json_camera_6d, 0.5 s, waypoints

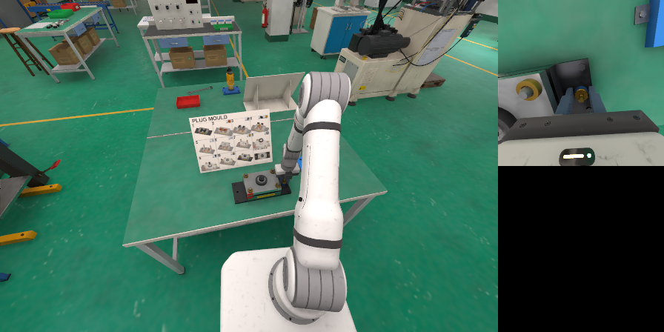R 182 81 941, 0 65 76, 99 -10 8, 30. Base. Camera 1601, 0 -65 -76
{"arm": {"position": [0.182, 0.081, 0.941], "rotation": [-0.125, -0.758, 0.640, 0.992, -0.095, 0.081], "gripper": 0.030}, "base": [0.000, 0.000, 0.000]}

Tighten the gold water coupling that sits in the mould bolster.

{"arm": {"position": [0.182, 0.081, 0.942], "rotation": [-0.592, -0.615, 0.520, 0.806, -0.452, 0.383], "gripper": 0.034}, "base": [0.000, 0.000, 0.000]}
